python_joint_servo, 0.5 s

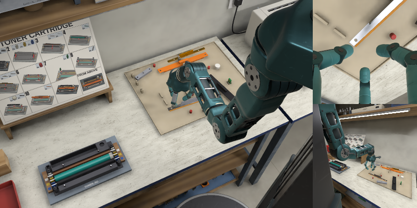R joints 39 7 85 15 -54 156, 411 -236 89, 0 0 -100, -94 33 0, 42, tips 0 -29 152, 25 15 152, -25 14 153. Torso joints 826. Base. Camera 36 581 1252, 30 -51 -80, -85 -53 3
arm.servo_j([0.679, 0.122, 1.482, 0.270, -0.950, 2.721])
arm.gripper.move(0.042)
arm.move_thumb(0.000, -0.029, 0.152)
arm.move_index(0.025, 0.015, 0.152)
arm.move_middle(-0.025, 0.014, 0.153)
torso.move(0.826)
base.move(0.000, 0.000, 0.000)

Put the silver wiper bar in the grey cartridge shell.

arm.servo_j([0.826, 0.211, 1.237, 0.197, -0.770, 2.830])
arm.move_thumb(0.000, -0.030, 0.152)
arm.move_index(0.025, 0.014, 0.152)
arm.move_middle(-0.025, 0.015, 0.153)
